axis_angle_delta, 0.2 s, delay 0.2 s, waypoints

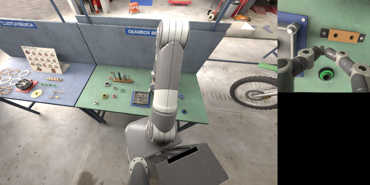R 430 -190 80, -2 -8 -100, -35 -93 8, 5, tips 0 -17 175, 30 105 171, 0 11 177, -30 105 171. Base. Head -19 58. Camera 6 134 891, 51 -17 -84, -33 -95 0

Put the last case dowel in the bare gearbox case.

position: -0.1 9.6 0.6; rotation: 0.05 0.00 1.00 15.5; gripper: 0.0; thumb: 0.0 0.8 -0.3; index: 0.0 -1.1 0.5; middle: 0.0 -1.2 -0.5; ring: 0.0 -1.0 0.5
base: 0.1 0.0 0.0
head: 0.9 0.0
